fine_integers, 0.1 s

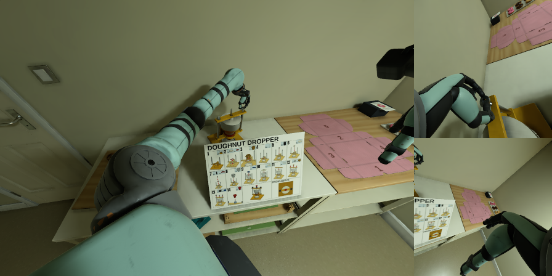R 406 10 482, 0 0 -100, 100 0 0, 81, tips 13 -10 103, 18 89 104, 3 90 105. L 627 480 240, -8 -9 -99, -99 -13 9, 9, tips 14 -24 91, 15 -53 92, 5 -38 54. Base. Head 52 41. Camera 73 68 655, 42 59 -69, 79 -61 -4
40562,1044,48207,22215,22178,25,8060,1260,-1033,10330,1784,8897,10428,338,8962,10529,62702,48002,23975,22771,-19815,3,861,1447,-2398,9051,1527,-5264,9165,531,-3774,5448,0,0,0,9101,7234

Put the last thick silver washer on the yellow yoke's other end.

40591,1011,48198,22220,22178,25,8060,1258,-1031,10331,1784,8896,10429,337,8961,10529,62662,48036,23656,22778,-19810,5,470,1437,-2595,8918,1581,-4878,9011,535,-3772,5375,16,-15,-4,9095,7231
